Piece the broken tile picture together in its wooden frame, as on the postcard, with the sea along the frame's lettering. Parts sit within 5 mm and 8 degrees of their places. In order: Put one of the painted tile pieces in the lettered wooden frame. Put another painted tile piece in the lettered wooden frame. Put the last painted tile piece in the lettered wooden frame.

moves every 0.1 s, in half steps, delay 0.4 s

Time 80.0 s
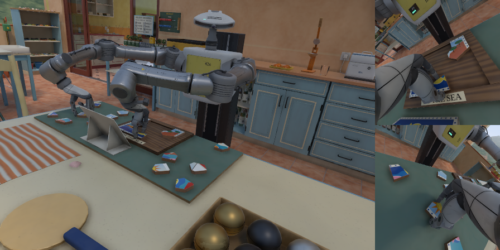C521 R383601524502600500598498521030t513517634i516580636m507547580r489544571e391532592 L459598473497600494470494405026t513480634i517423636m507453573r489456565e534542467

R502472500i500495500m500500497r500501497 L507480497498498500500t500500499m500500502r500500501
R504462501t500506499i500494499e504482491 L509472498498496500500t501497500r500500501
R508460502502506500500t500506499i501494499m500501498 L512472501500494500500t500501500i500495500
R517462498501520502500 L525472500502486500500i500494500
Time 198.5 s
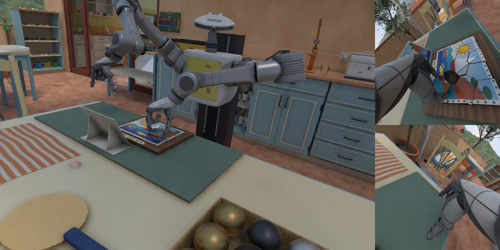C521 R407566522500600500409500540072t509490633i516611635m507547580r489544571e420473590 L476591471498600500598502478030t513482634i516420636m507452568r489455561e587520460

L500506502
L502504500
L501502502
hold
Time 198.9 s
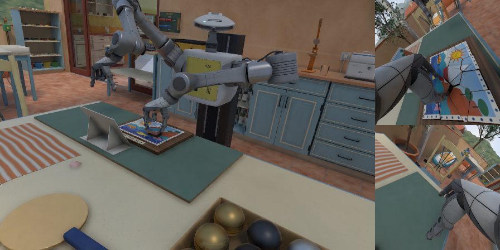C521 R407566522500600500408500540072t509490633i516611635m507547580r489544571e420473590 L473593477498600501596502473030t513482634i516420636m507452568r489453560e583521460

hold
hold
hold
hold
L502498500
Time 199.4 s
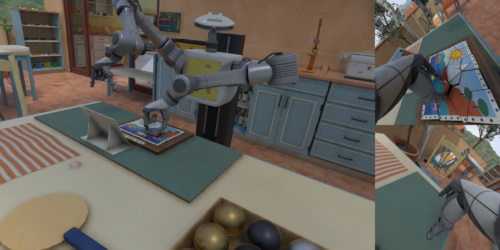C521 R407566522500600500409500540072t509490633i516611635m507547580r489544571e420473590 L473594477497600501596503473030t513482634i516420636m507452568r489453560e583522460

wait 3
L503500503497502497500
L505502503495502497500
L505502505495500497500
L503502505
L501502502
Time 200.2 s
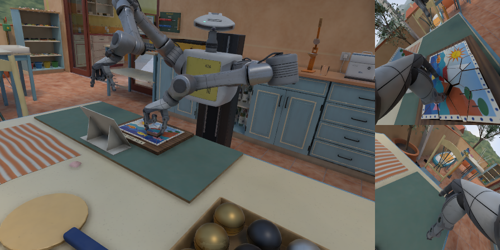C521 R407566522500600500409500540072t509490633i516611635m507547580r489544571e420473590 L474594476499600500596501472030t513482634i516420636m507452568r489453560e583522460

L501504502
L501504502
hold
L500500502
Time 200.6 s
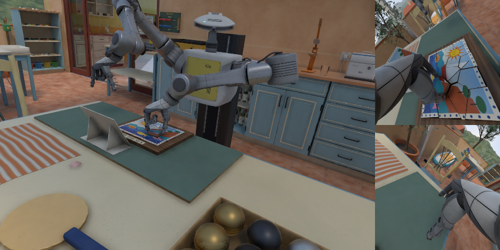C521 R407566522500600500409500540072t509490633i516611635m507547580r489544571e420473590 L474595477500600498596500472030t513482634i516420636m507452568r489453560e583522460

hold
hold
L499500504498502500500
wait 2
L499502504t501490499i501509498
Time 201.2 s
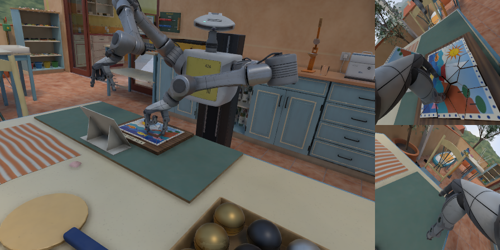C521 R407566522500600500409500540072t509490633i516611635m507547580r489544571e420473590 L474596477499600498596500472030t513483634i516421636m507452568r489453560e583522460

Lt500497500i500503500
Lt500501500i500499500
L501500502
Li500498500
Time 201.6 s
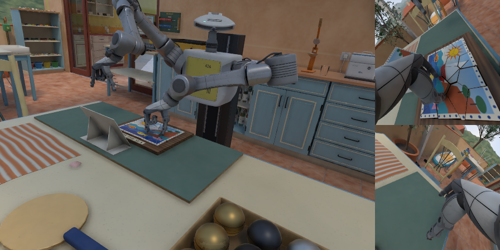C521 R407566522500600500409500540072t509490633i516611635m507547580r489544571e420473590 L474596477499600497596500472031t513483634i516421635m507452568r489453560e582522459

Lt500500499i500498500
Lt499502500i500496500
Lt499505500i500490500m500501503r500501503
Lt499504500i500489500m500501507r500503506
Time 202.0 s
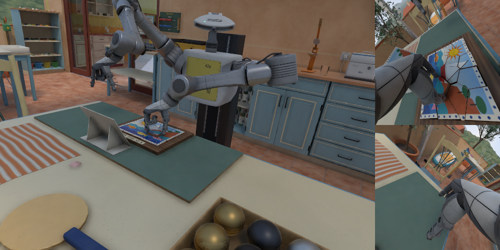C521 R407566522500600500409500540072t509490633i516611635m507547580r489544571e420473590 L474596477499600497596500472033t513485634i516420635m507452568r489453560e582522460

Lt500501500i501491500m500502508r500503507
L500496502t500498500i501495500m500500507r500502507
L502468500t501497500m500500505
L504436499i500501500r500500503
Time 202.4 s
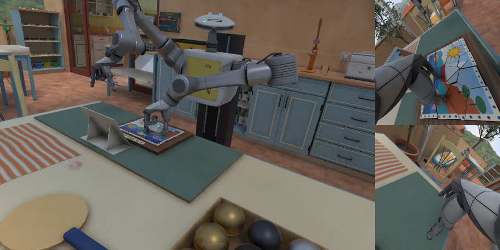C521 R407566522500600500409500540072t509490633i516611635m507547580r489544571e420473590 L474596477499600497596500472041t512489634i516412635m507453571r489455563e582522460

L507414497i499504500m500500502e509452512
L512408493t499504500i499499500
L530410476t499508500i500494500
L551414458502498499500t498511500i500490500
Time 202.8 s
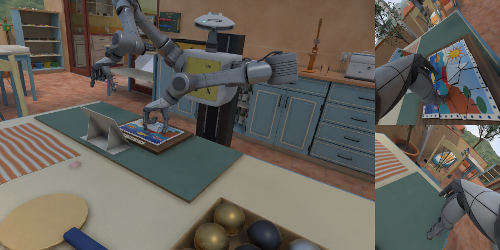C521 R407566522500600500409500540072t509490633i516611635m507547580r489544571e420473590 L474590476499600497596500472040t512487634i517408635m507453579r489457570e584519460

L573422441t498511500i500490500
L588432430t498511500i500490500e575486521
L596450422502500499500t498510500i500490500e573496521
L597468420t499509499i501492499e567504520
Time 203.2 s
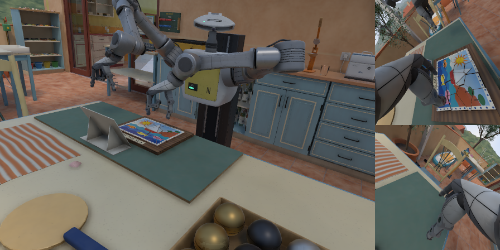C521 R407566522500600500409500540072t509490633i516611635m507547580r489544571e420473590 L480572472499600497596500472050t511494634i516403635m507453580r489457571e591511464

L597486420e560512518
L594500423e550514516
L583508433502500499500e538512513
L568512444
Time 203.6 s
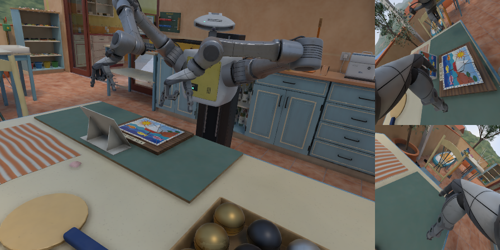C521 R407566522500600500409500540072t509490633i516611635m507547580r489544571e420473590 L499561456499600499596501472070t509508634i516390635m507453580r489457571e608509468

L548514462
L528514478
L512514491
L505510497
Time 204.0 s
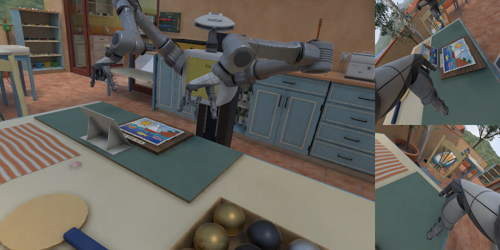C521 R407566522500600500409500540072t509490633i516611635m507547580r489544571e420473590 L516562442499600500596501472074t509510633i517388634m507453580r489457571e617512472

L502508500
hold
L499502504
L499500504
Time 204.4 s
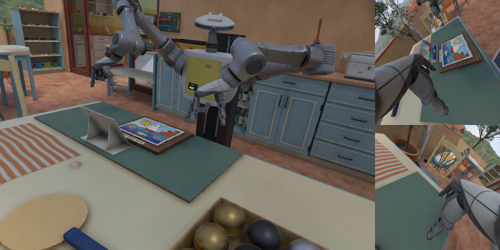C521 R407566522500600500409500540072t509490633i516611635m507547580r489544571e420473590 L520565439499600500596501472074t509511633i517388634m507453580r489457571e619513472

hold
hold
hold
hold
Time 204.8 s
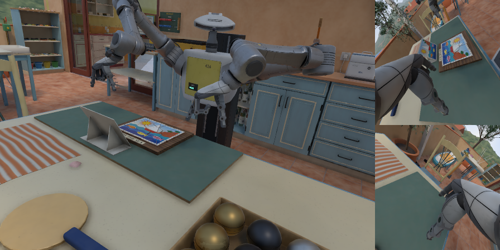C521 R407566522500600500409500540072t509490633i516611635m507547580r489544571e420473590 L520566439500600500596500472074t509511633i517388634m507453580r489457571e619513472

hold
L499496504
hold
hold
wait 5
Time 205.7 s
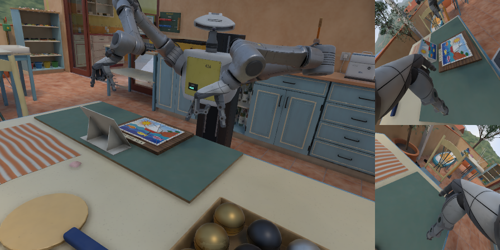C521 R407566522500600500409500540072t509490633i516611635m507547580r489544571e420473590 L520566439500600500596500472074t509510633i517388634m507453580r489457571e619513472

hold
hold
hold
hold
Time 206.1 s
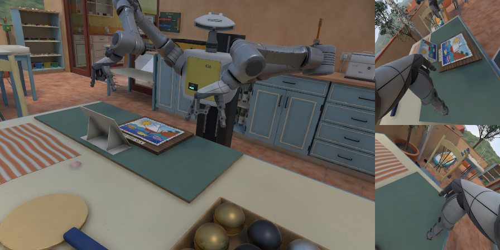C521 R407566522500600500409500540072t509490633i516611635m507547580r489544571e420473590 L520566439500600500596500472074t509511633i517388634m507453580r489457571e619513472

hold
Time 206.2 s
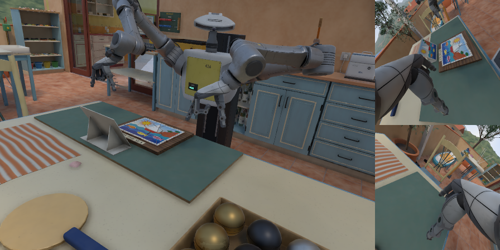C521 R407566522500600500409500540072t509490633i516611635m507547580r489544571e420473590 L520566439500600500596500472074t509511633i517388634m507453580r489457571e619513472

hold
hold
hold
hold
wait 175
done
